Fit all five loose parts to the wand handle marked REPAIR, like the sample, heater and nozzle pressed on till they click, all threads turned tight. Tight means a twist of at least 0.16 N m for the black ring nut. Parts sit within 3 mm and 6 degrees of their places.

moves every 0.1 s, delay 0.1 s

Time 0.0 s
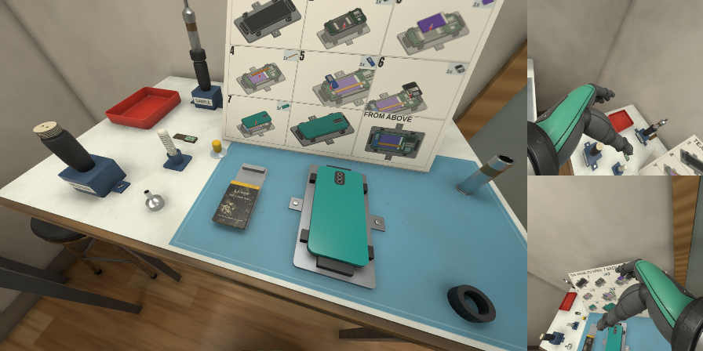C549 R576473302416548524533511594096t515488623i521606624m504606625r487607622l472604602e628522230 L423485297546547575585500448096t515512623i521394624m504394625r487393622l472396602e373521209 E500526

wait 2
Li501500500r500511501l500502501
Li502500500m501500500r500542494l502524507
Lm502500500r502564467l506554496
Lr503551448l507561468
Li501500500r502524456l505539455
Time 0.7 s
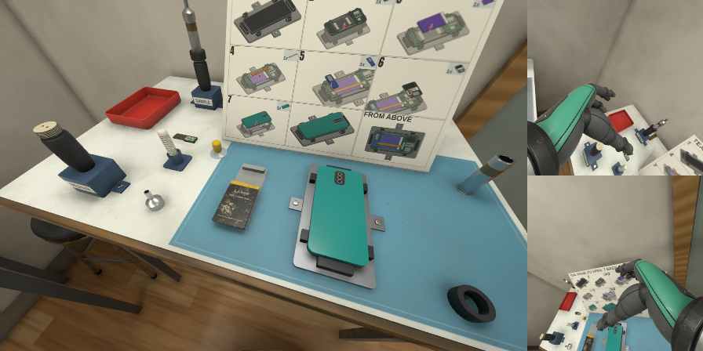C549 R576473302416548524533511594096t515488623i521606624m504606625r487607622l472604602e628522230 L423485297546547575585500448096t515512623i523395624m505394625r488437614l474422609e373521209 E500526

Lr501504479l501511465
Ll500499483
Lr500500498
Lr500499496l501500497
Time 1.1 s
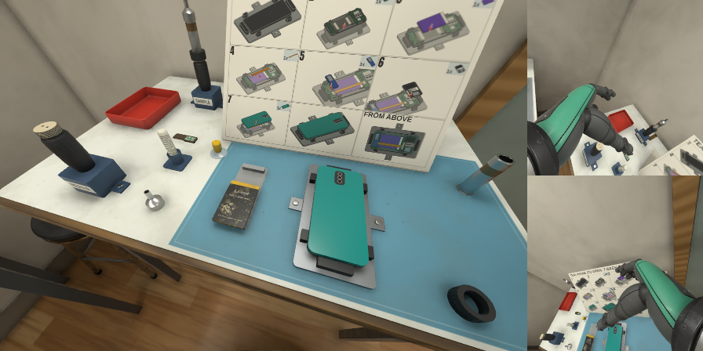C549 R576473302416548524533511594096t515488623i521606624m504606625r487607622l472604602e628522230 L423484297546547575585500448096t515512623i524395624m506394625r490461570l478461563e373521209 E500526

L501502501499502501500r500499496
L503504504497505504500r500500498
L506508507495509507500r500500499
L509511509493513509500
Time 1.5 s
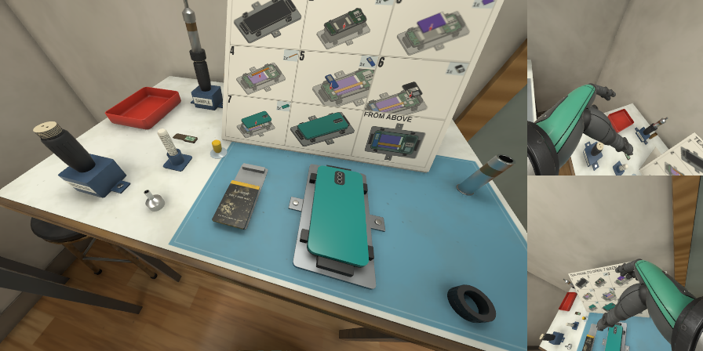C549 R576473302416548524533511594096t515488623i521606624m504606625r487607622l472604602e628522230 L423485297547549573584501446096t515512623i524395624m506394625r490460567l479461560e373521209 E500526

L512514511491516511500
L514516512490520513500
L517518513491524516500
L519519513491527517500e501502524
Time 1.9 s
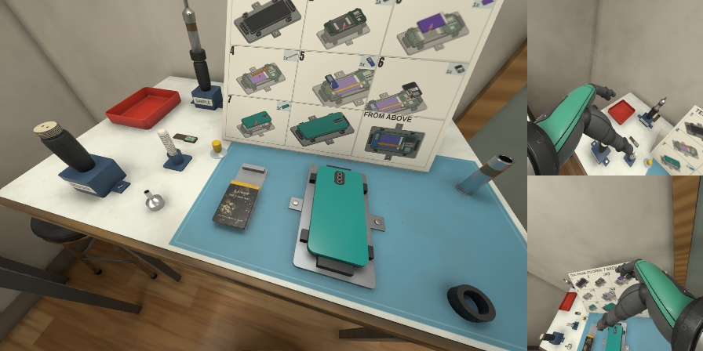C549 R576473302416548524533511594096t515488623i521606624m504606625r487607622l472604602e628522230 L428491301552565556570505428096t515512623i524395624m506394625r490460566l479461560e373521216 E500526

Re502498497 L521520513492530519500e503499526
R500499499 L523521513493533519500
L524522512495535520500
L524522512497537519500
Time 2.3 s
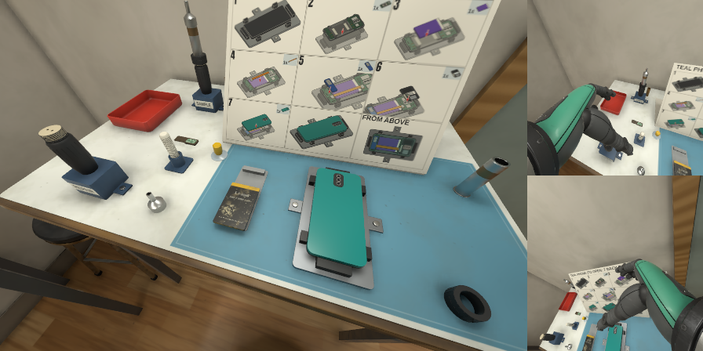C548 R576474303416548524533510594096t515488623i521606624m504606625r487607622l472604602e628523229 L436501305550583525533509406096t515512623i524395624m506394625r490460566l479461560e374523227 E500526

L524521512499538519500
L523520511501538518500e508494525
Re500503507 L522518510502537516500e505476508
L519516510504535514500e505476508
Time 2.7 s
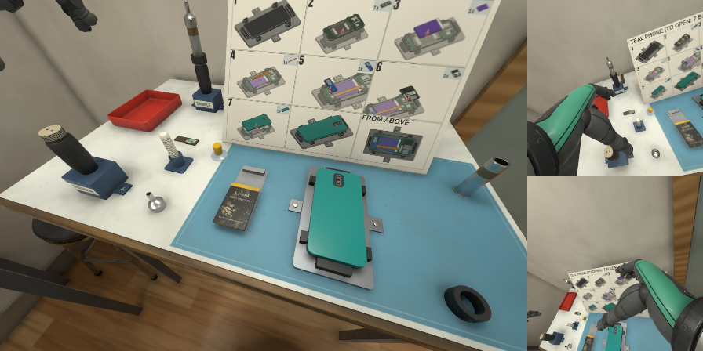C549 R576474303416548524533510594096t515488623i521606624m504606625r487607622l472604602e628523230 L446510309532595500478508403096t515512623i524395624m506394625r490460566l479461560e378524241 E500526

L517513510505533512500e507484515
Re502498497 L516515509505530511500e509492519
L514513510505527509500e508491516
L512511509505524507500e508492514
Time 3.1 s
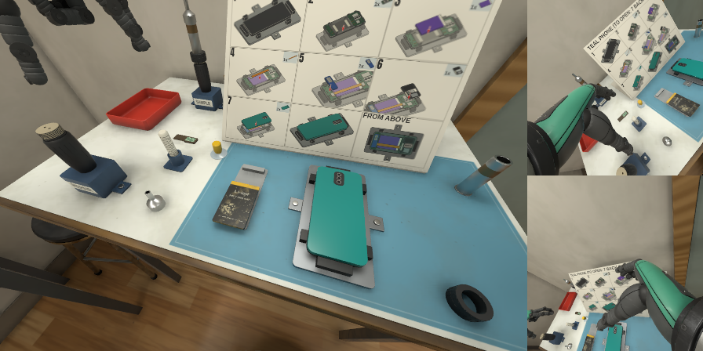C549 R576474302416548524533511594096t515488623i521606624m504606625r487607622l472604602e627523231 L452516312512599495435504424096t515512623i524395624m506394625r490460566l479461560e381516246 E500526

L510508506505520506500e507493511
Re500502503 L508507505504516505500e507494507
L506505505503511503500e505494506
L503504503502507502500
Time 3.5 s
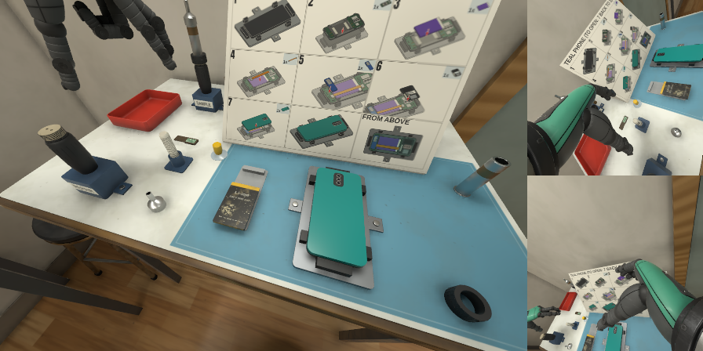C549 R576474302416548524533510594096t515488623i521606624m504606625r487607622l472604602e628522229 L456521316502600499416501446096t515512623i524395624m506394625r490460566l479461560e384513251 E500526

L501500501
hold
hold
hold
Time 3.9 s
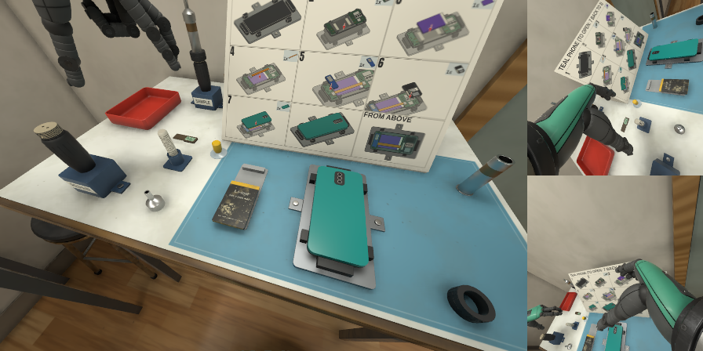C549 R576473302416548524533511594096t515488623i521606624m504606625r487607622l472604602e628522230 L457521316500600500412500452096t515512623i524395624m506394625r490460566l479461560e385512252 E500526

hold
R500494498e499500500 L500494499e502504504
R500484496501500500500e497492507 L500484497e506507509
R500475495e494487514 L501475497501500500500e510507514
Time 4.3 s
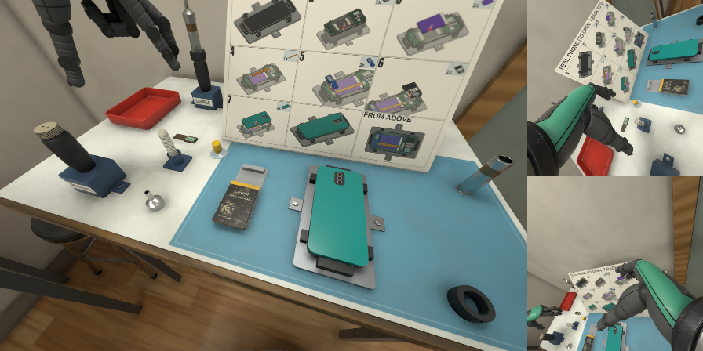C549 R576473302416548524533511594096t515488623i521606624m504606625r487607622l472604602e627522230 L457520316500600500413500451096t515512623i524395624m506394625r490460566l479461560e385513252 E500526

R500472497e493481513 L500472497e513502514
R500476499e493481510 L500477499e515501512
R500483503e495483503 L500484501499500501500e515500509
R499491506499500500500e497488498 L501492503e515502507
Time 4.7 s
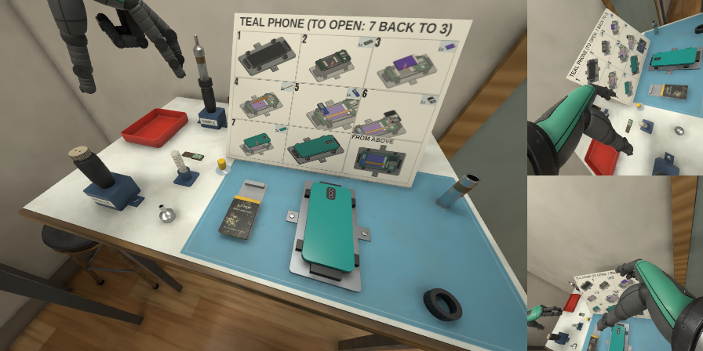C545 R576474306416548525533510594096t515488623i521606624m504606625r487607622l472604602e625527241 L457521321501600501413501451096t515512623i524395624m506394625r490460566l479461560e390526263 E500526

R500500505e498496499 L500501503499500501500e511508506
hold
L500502501499500500500
hold
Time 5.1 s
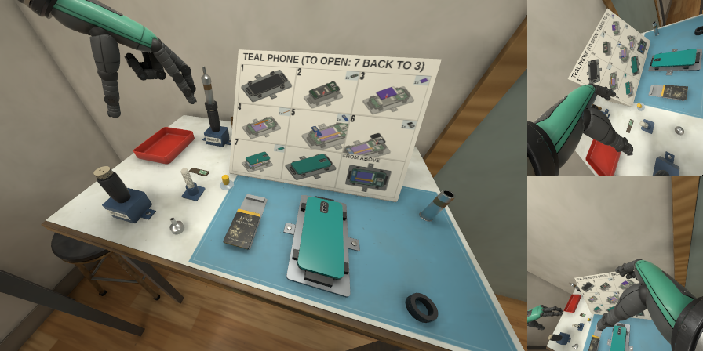C543 R576481312416548524533511594096t515488623i521606624m504606625r487607622l472604602e624533244 L457529326500600500413500451096t515512623i524395624m506394625r490460566l479461560e394536269 E500526

hold
L500508498t500498501i500505501m500502500
L500520499500498500500t500493501i500511501m500508500
L500534499500497500500t500489501i500514501m500512500
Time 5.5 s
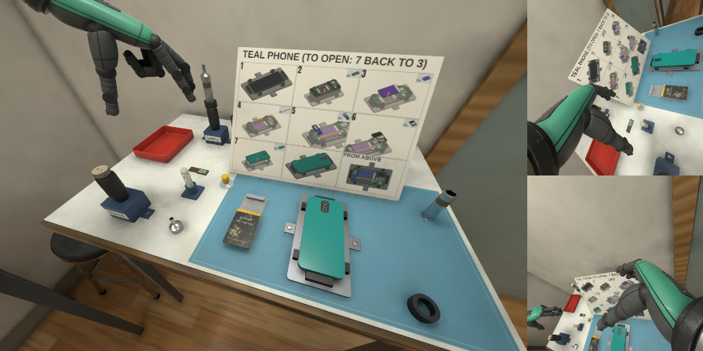C543 R576480311416548524533510594096t515488623i521606624m504606625r487607622l472604602e624532244 L457529325500600500413500451096t515512623i524396625m506394625r490460566l479461560e394536268 E500526

L500541499501496500500t500488501i500512500m500512500
L500545498501496501500t500488500i500511500m500512500
L500543498500496501500t500488500i500511500m500512500
L500535498500497500500t500488500i500511500m500512500
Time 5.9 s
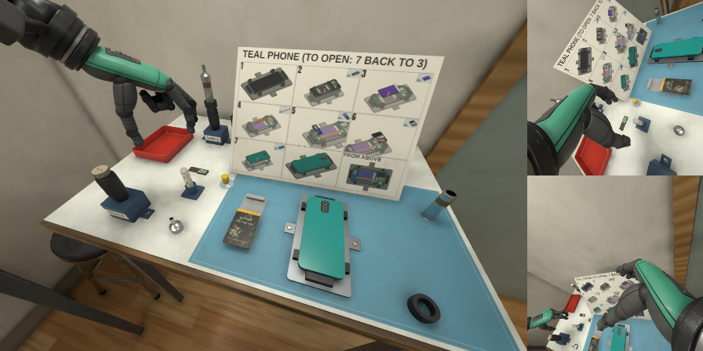C543 R576480311416548524533510594096t515488623i521606624m504606625r487607622l472604602e624532244 L457544325500600501415500447073t515498625i524412626m506409625r490460566l479461560e389543262 E500526

L500525499t500488500i500511500m500512500
L500512499t500489500i500511500m500512500
L500504499t500490500i500505500m500511500
Lt500492500i500505500m500505500
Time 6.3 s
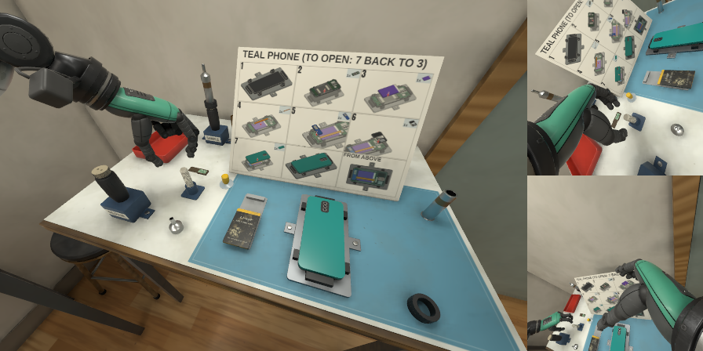C543 R576480311416548524533510594096t515488623i521606624m504606625r487607622l472604602e624532244 L457556325500600500417500445043t515484625i524426626m506424625r490460566l479461560e387547257 E500526

L500499500t500497500i500502500m500503500
Lt500501500
Lt500494499i500504499m500505499r500500499l500500499
Lt500498500i500501500m501501500
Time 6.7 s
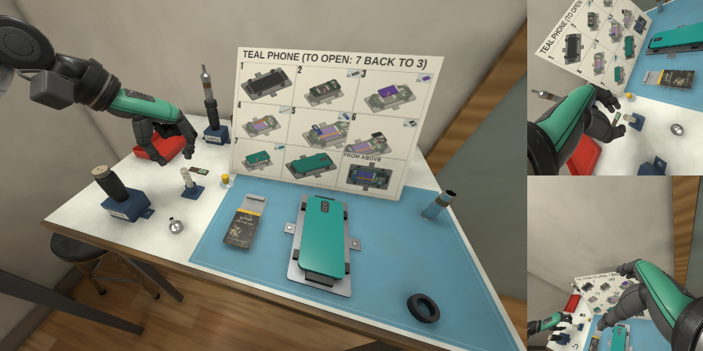C543 R576480311416548524533510594096t515488623i521606624m504606625r487607622l472604602e624532244 L457556325500600501417500445032t515478625i524431626m506430625r490460566l479461560e387547257 E500526

hold
Li500498500
Lm500499500l500500501
hold
L501504500
L504512501499499500500
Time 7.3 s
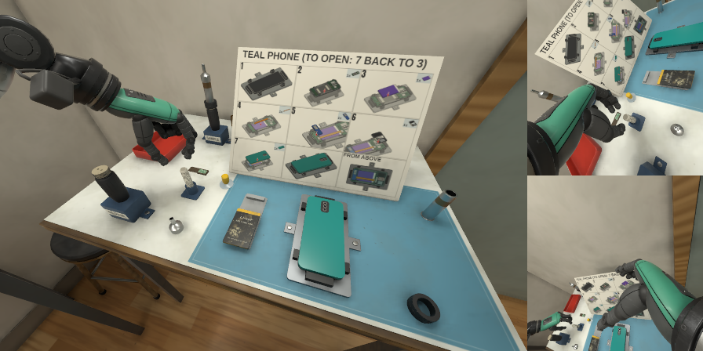C543 R576480311416548524533510594096t515488623i521606624m504606625r487607622l472604602e624532244 L457555325500600501417500445029t515475625i524431625m507431625r490460566l479461560e387547257 E500526

L505520502
L505526502
L503527501
L501526499
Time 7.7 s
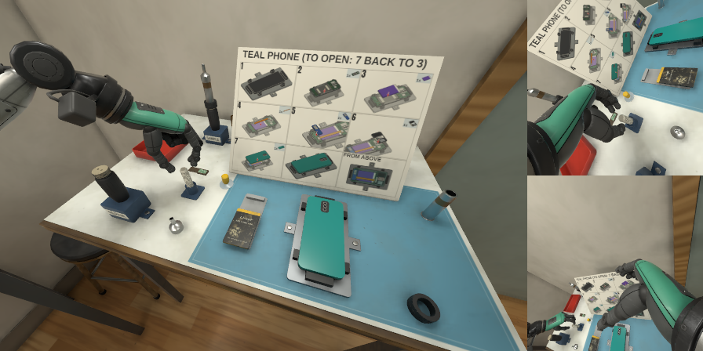C543 R576480311416548524533510594096t515488623i521606624m504606625r487607622l472604602e624532244 L459562325500600499417500444030t515475625i524431625m507431625r490460566l479461560e387549257 E500526

L499518499
L499509499
L500502500
hold
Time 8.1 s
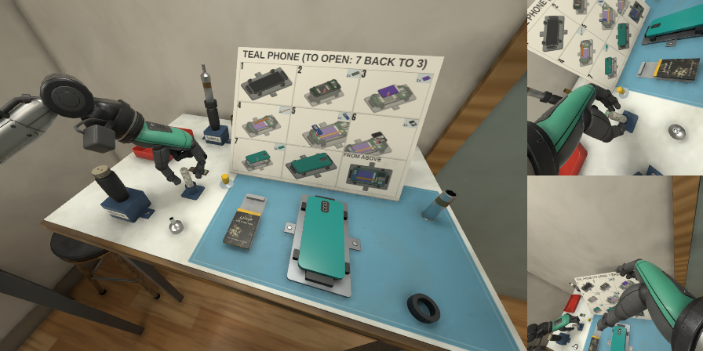C543 R576480311416548524533510594096t515488623i521606624m504606625r487607622l472604602e624532244 L459570325500600499417500444030t515475625i524431625m507431625r490460566l479461560e386551254 E500526

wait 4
Lt500494500i500504500m500505500
hold
Li500504500m500505500
Lt500495500i500504500m500505500
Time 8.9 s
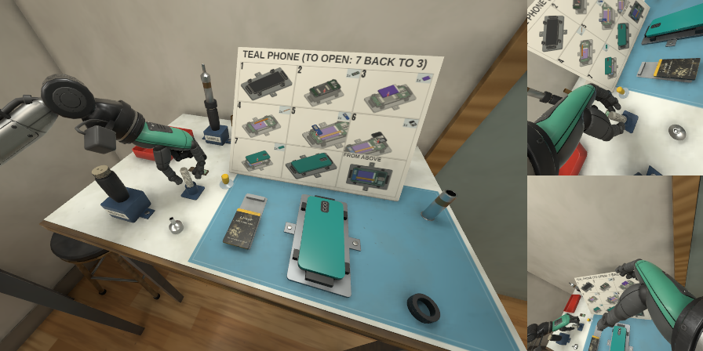C543 R576480311416548524533510594096t515488623i521606624m504606625r487607622l472604602e624532244 L459570325500600500417500444022t515471625i524434625m507434625r490460566l479461560e386551254 E500526

Lt500495500i500504500m500505500
Lt500495500i500504500m500505500
Lt500495500i500504500m500505500
Lt500500499i500504500m500500499
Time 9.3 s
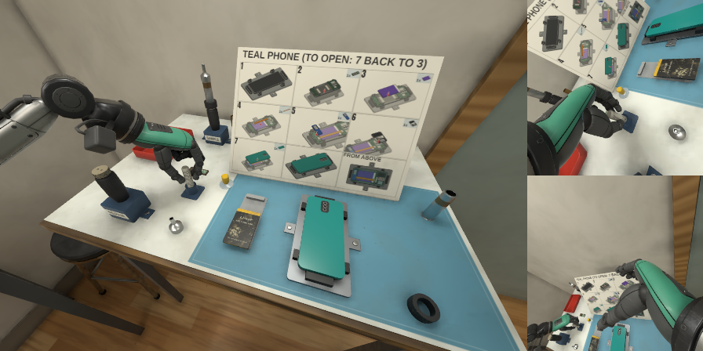C543 R576480311416548524533510594096t515488623i521606624m504606625r487607622l472604602e624532244 L459570325500600500417500444013t515467625i524438625m507440626r490460566l479461560e386551254 E500526

Li500505500m500500499
Li500505500
Li500505500
Lt500497499i500501499l500500499
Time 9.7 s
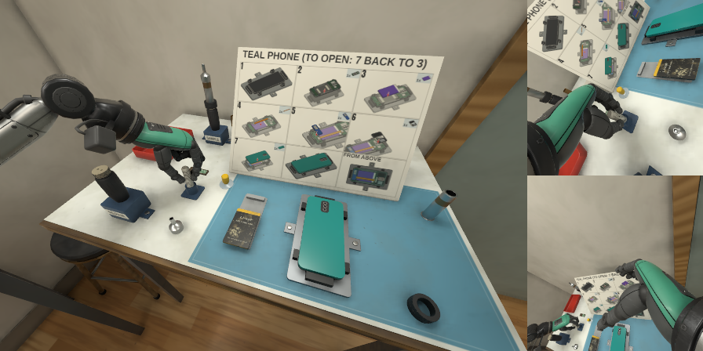C543 R576480311416548524533510594096t515488623i521606624m504606625r487607622l472604602e624532244 L459570325500600500417500444011t515467624i524443626m507440625r490460566l479461560e386551254 E500526

Lt500493499m500502499r500499498l500500498
Lt501494499r500500497l501500497
L500494500r500500497
L500485500i499503499m499503499r500500497l501500497e500493504
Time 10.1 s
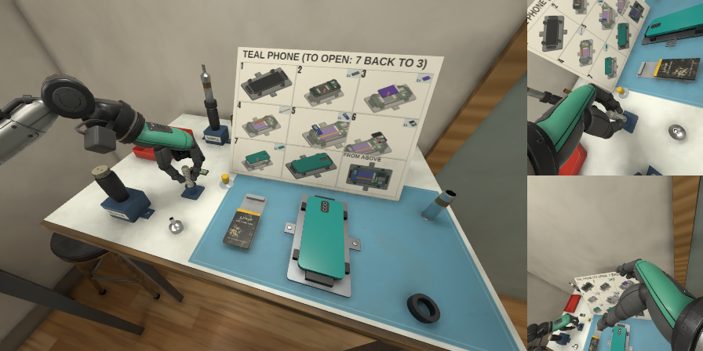C543 R576480311416548524533510594096t515488623i521606624m504606625r487607622l472604602e624532244 L459570325500600500417500444009t515466624i524443625m507440625r490460564l479461558e386551254 E500526

L498473499t500495499
L494463497r500499497l500500498
L487457494m500503499l500499498
L477458489
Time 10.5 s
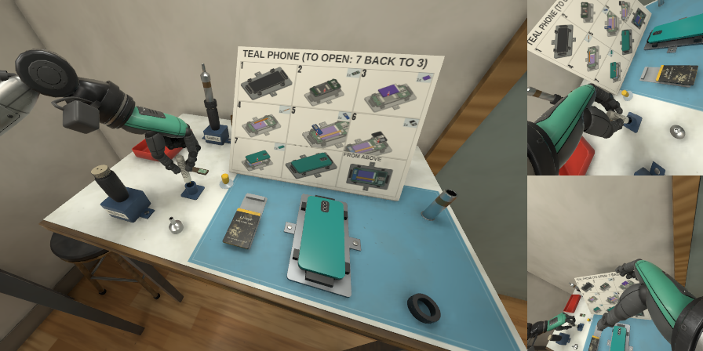C543 R576480311416548524533510594096t515488623i521606624m504606625r487607622l472604602e624532244 L458561325500600500417500444009t516465624i524443625m506440625r490460561l479461555e386548256 E500526

L468461486t500495498r500499498
L464463484t500494498i499504499m500504499l500499499
L463464483t500493498l500499498
L463464483t500492498m500505498r499499498
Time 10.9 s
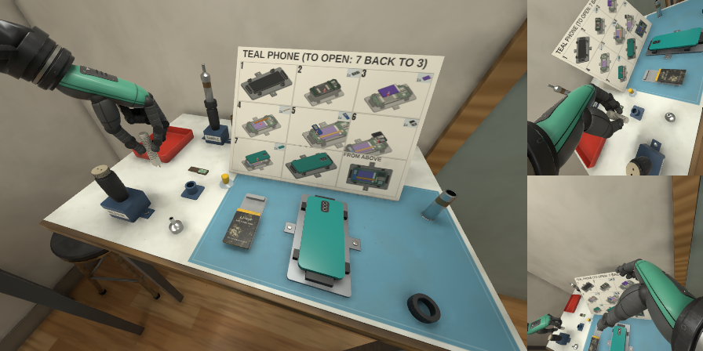C543 R576480311416548524533510594096t515488623i521606624m504606625r487607622l472604602e624532244 L447545320500600500417500444008t515465624i524444625m506440625r490459558l479459553e383542252 E500526

L464471484
L466482485500500500500l500499499
L474497488r500499499
L486509494t500495498i499502499m500503499
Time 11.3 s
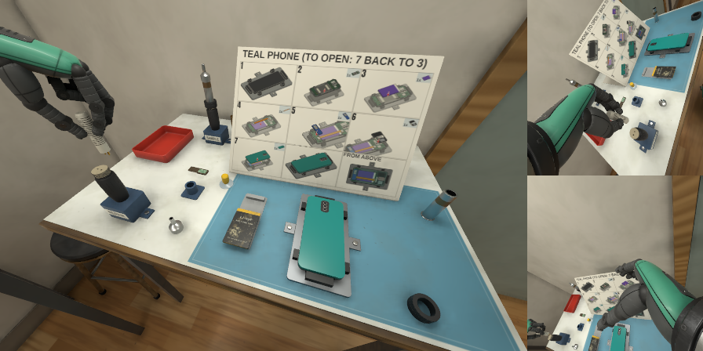C543 R576480311416548524533510594096t515488623i521606624m504606625r487607622l472604602e624532244 L432534313500600500417500444008t515465624i524444625m506441625r490458557l478458552e378537245 E500526

L496513498l501501500
L500508500r500500501l501501501
hold
hold
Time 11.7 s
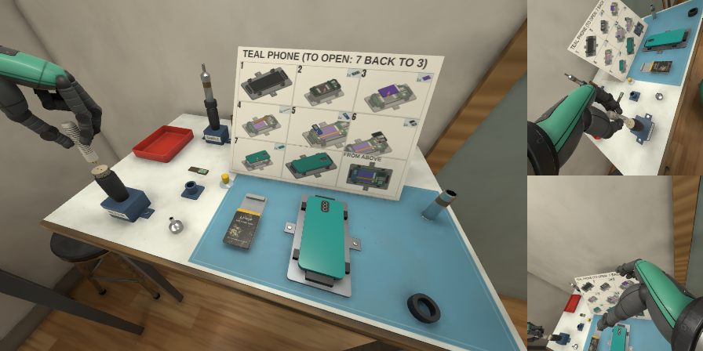C543 R576480311416548524533510594096t515488623i521606624m504606625r487607622l472604602e624532244 L429537312500600500417500444009t515466624i523444625m506441625r490457556l478459551e376536239 E500526

hold
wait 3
L499502499502500500500
L498505498504501500500
L498507498505501500500
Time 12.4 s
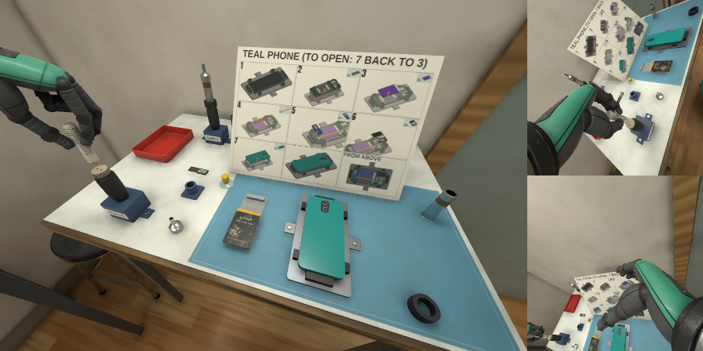C543 R576480311416548524533510594096t515488623i521606624m504606625r487607622l472604602e624532244 L429538312500600501417501444009t515466624i523444625m506441625r490457557l479459552e376536238 E500526

L498506498504501500500
hold
hold
L500500500
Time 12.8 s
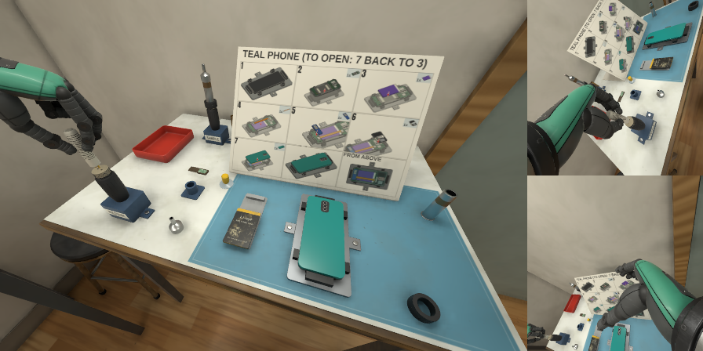C543 R576480311416548524533510594096t515488623i521606624m504606625r487607622l472604602e624532244 L428540311500600506416503445009t515466624i523444625m506441625r490457557l479459552e374534233 E500526

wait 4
L500501500
L499503500501500500500
L499505500
L499504500
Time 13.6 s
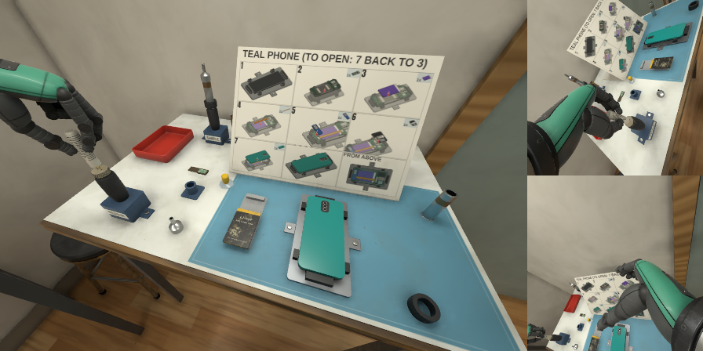C543 R576480311416548524533510594096t515488623i521606624m504606625r487607622l472604602e624532244 L428541312500600506416503445009t515466624i523444625m506441625r490457557l479459552e374534232 E500526

L500503500t499494499i500502500
hold
hold
hold
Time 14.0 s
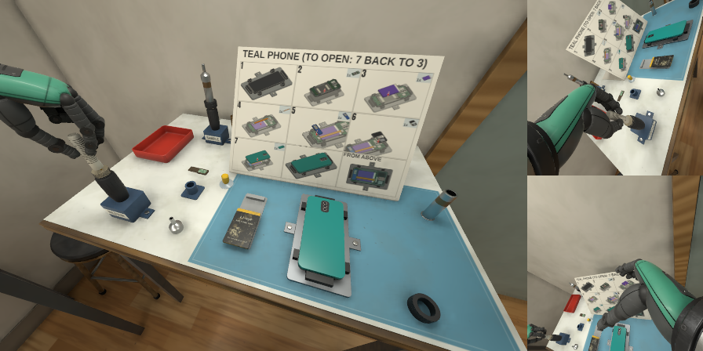C543 R576480311416548524533510594096t515488623i521606624m504606625r487607622l472604602e624532244 L428542312500600507416504445009t515466624i524444625m506440625r490457557l479459552e374533231 E500526

hold
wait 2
Lt500491497i499504499m500506497r500501501
Lt501486495i499506498m500508496r500501500
L500502500r500500499l500500499
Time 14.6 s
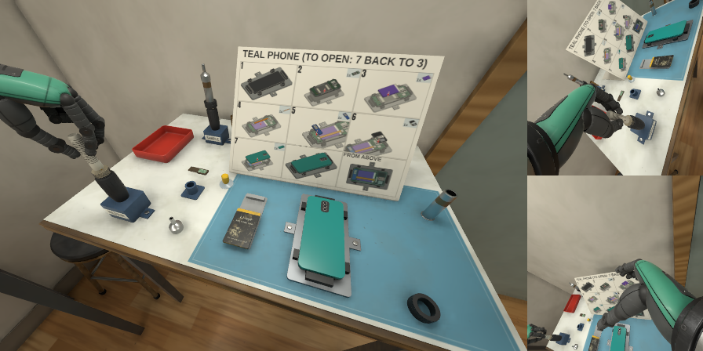C543 R576480311416548524533510594096t515488623i521606624m504606625r487607622l472604602e624532244 L428542312500600506416504445008t515465624i524444625m506440625r490458558l479459552e374533231 E500526

L500504500t500485495i499507498m499509496
L500506499
L500507499t501485495m499510496r500499499
L500508500t501483494i498507497m500511495
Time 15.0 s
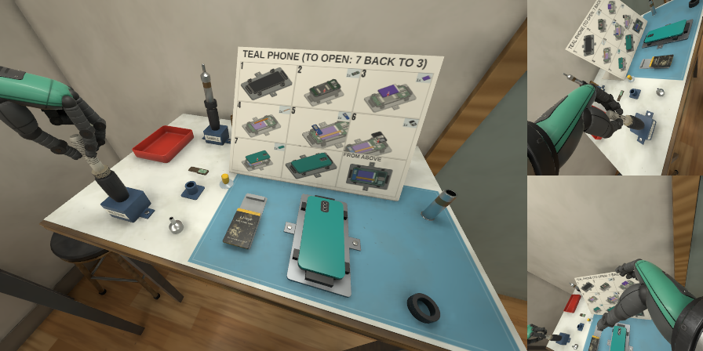C543 R576480311416548524533510594096t515488623i521606624m504606625r487607622l472604602e624532244 L428543312500600507416504445006t515464624i524446625m506441625r490458557l478459551e373533230 E500526

L500510501t502480493i498507497m500512495
L499510501t502479492l500499500
Li498507497m499512495
hold
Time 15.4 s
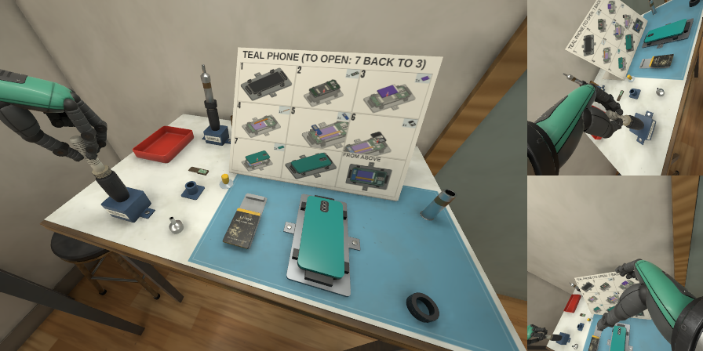C543 R576480311416548524533510594096t515488623i521606624m504606625r487607622l472604602e624532244 L428544312501600508417505445006t515464624i524446625m507441625r490457556l478459551e373532229 E500526

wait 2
L500505501
L500502501
L500500501
L500498501
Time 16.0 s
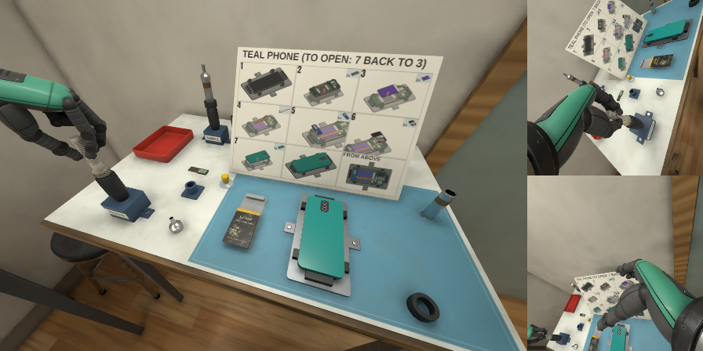C543 R576480311416548524533510594096t515488623i521606624m504606625r487607622l472604602e624532244 L428543312500600507416504445006t514464624i523446625m506441625r490457556l478458551e373532229 E500526

L500497501
hold
hold
hold
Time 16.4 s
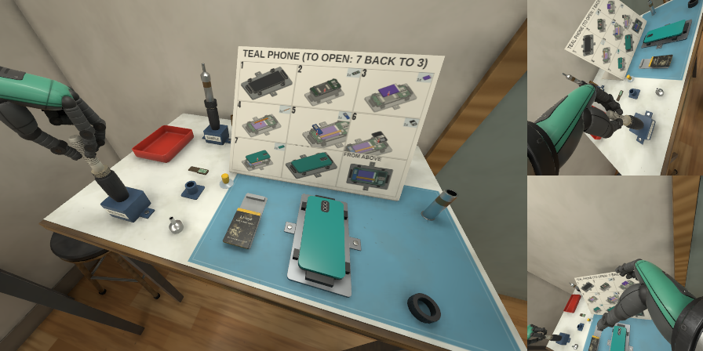C543 R576480311416548524533510594096t515488623i521606624m504606625r487607622l472604602e624532244 L428543311500600506416504445006t515464624i523446625m506441625r490457556l478458551e374533230 E500526

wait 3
L500499501t501489496i499504498m500506497
Lt500501500i500501500m500501500
Li500499500m500499500
Lt500501500i500498500m500498500
L499498500t500501500i500497500m500498500
Lt500502500i500497500m500497500
L500498500t500508500i501488500m500492500r500502503l501502502
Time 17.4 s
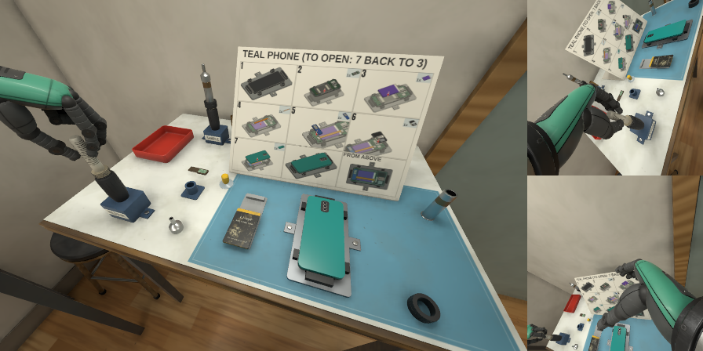C543 R576480311416548524533510594096t515488623i521606624m504606625r487607622l472604602e624532244 L428543312500600507416504445012t515467624i524442625m506439625r490457556l478458551e374533230 E500526

L500497500t500508500i500486499r500503504l500501503
L500489500i500490500r500502507l501502505
L500479500i499497500l500501503e503503514
L501465500r500500504
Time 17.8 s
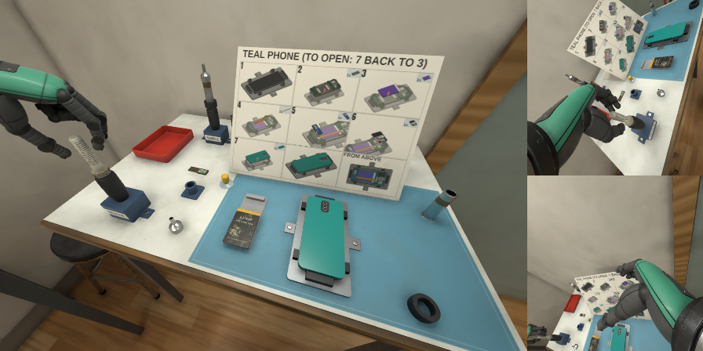C543 R576480311416548524533510594096t515488623i521606624m504606625r487607622l472604602e624532244 L428540312500600507416504445030t515475624i524429625m506431625r490460562l478460555e374533231 E500526

L501455500l500500502
L501451500500500499500i500501500r500500502
L500453500r500500502
L500462500l500500502
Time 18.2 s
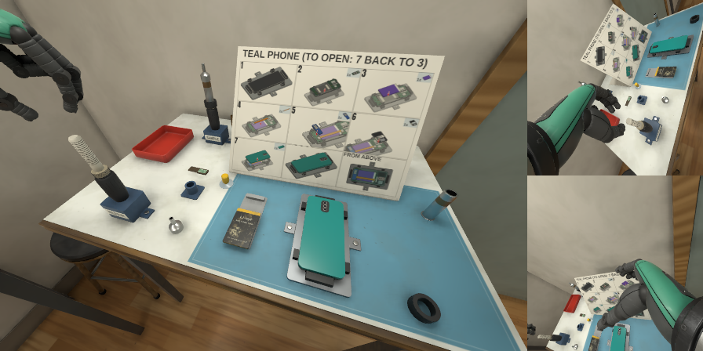C543 R576480311416548524533510594096t515488623i521606624m504606625r487607622l472604602e624532244 L428522312501600507417505445030t515476624i524431625m506431625r490460565l478460557e378534244 E500526

L500473499
L501486499
Ll501501501
hold
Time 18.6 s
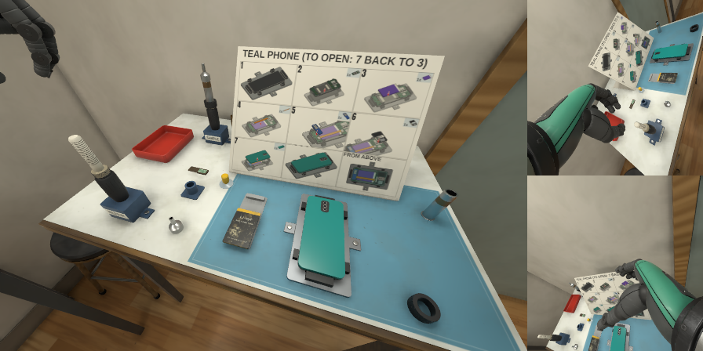C543 R576480311416548524533510594096t515488623i521606624m504606625r487607622l472604602e624532244 L428513311501600507417504445030t515476624i524431625m506431625r490460566l478460559e382531252 E500526

L499500500
hold
B502502498
B507509491
B515519481
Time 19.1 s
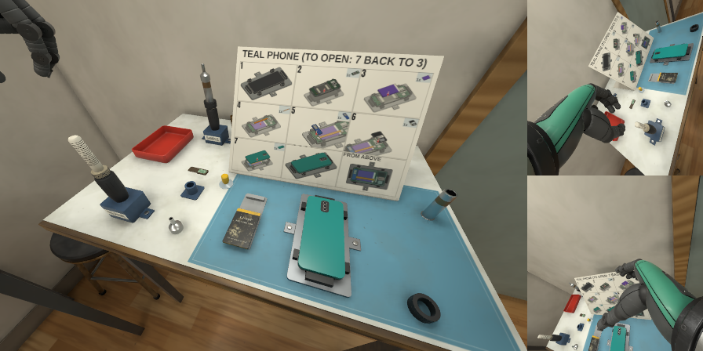C543 R576480311416548524533510594096t515488623i521606624m504606625r487607622l472604602e624532244 L428512312501600507417504445030t515476624i524431625m506431625r490460566l479461560e382531252 E500526

L498502502499501500500 B524529471
B531536464
L498502503 B536542458
B538544454
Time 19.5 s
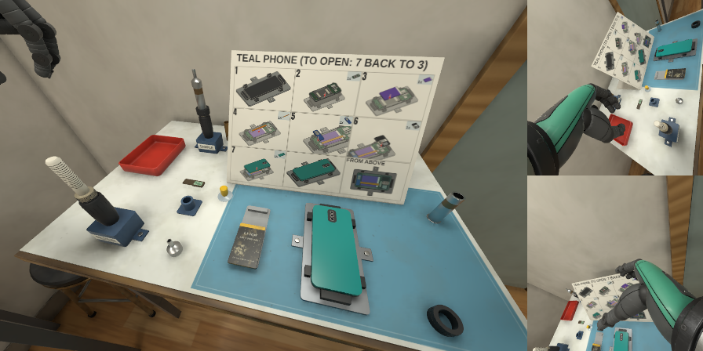C543 R576480311416548524533510594096t515488623i521606624m504606625r487607622l472604602e626532244 L428513312501600506416504446030t515476624i524431625m506431625r490460566l479461560e383531250 E500526

B539545453
B537543455
B534539460
B527532467
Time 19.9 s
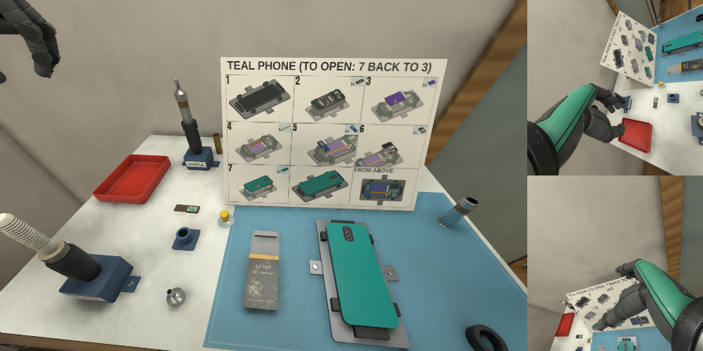C543 R576480311416548524533510594096t515488623i521606624m504606625r487607622l472604602e626532244 L428513312501600506416504446030t515476624i524431625m506431625r490460566l479461560e383531249 E500526

B520524476
B511514486
hold
hold
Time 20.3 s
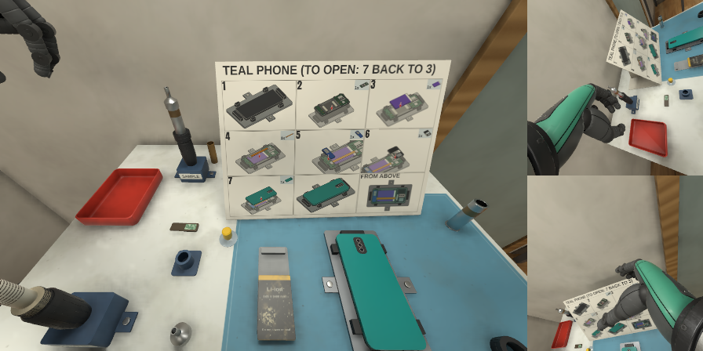C543 R576480311416548524533510594096t515488623i521606624m504606625r487607622l472604602e625532244 L428513311501600506416504446030t515476624i524431625m506431625r490460566l479461560e383531252 E500526

hold
hold
hold
hold
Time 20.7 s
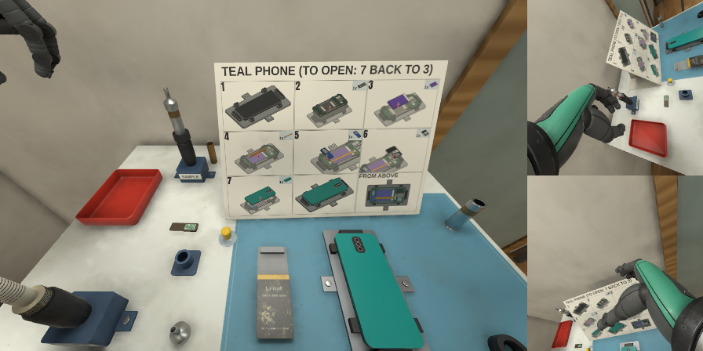C543 R576480311416548524533510594096t515488623i521606624m504606625r487607622l472604602e624532244 L428513312500600506416504446030t515476624i524431625m506431625r490460566l479461560e382531253 E500526

hold
hold
E507508
E525531
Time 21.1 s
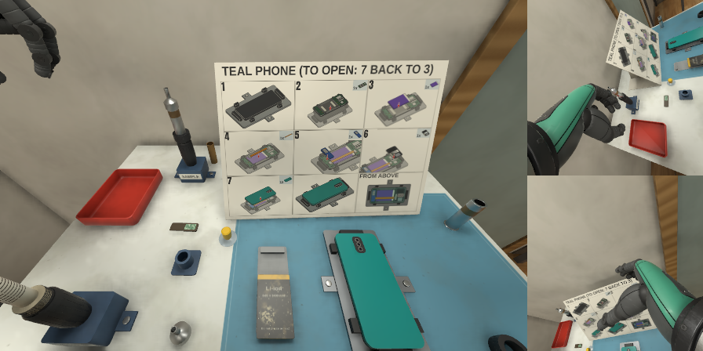C543 R576480311416548524533510594096t515488623i521606624m504606625r487607622l472604602e624532244 L428513312500600506416504446030t515476624i524431625m506431625r490460566l479461560e382531253 E500526

E548558
E562575
E557569
E538546
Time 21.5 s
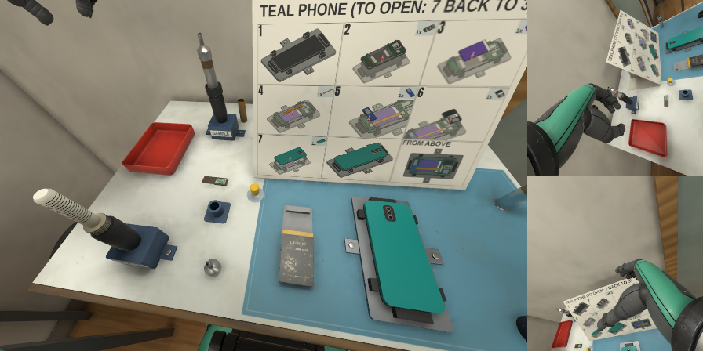C555 R590476301421548538548510587096t515488623i521606624m504606625r487607622l472604602e626528226 L444508326502600506408504461030t515476624i524431625m506431625r490460566l479461560e389527276 E511538

hold
hold
hold
hold
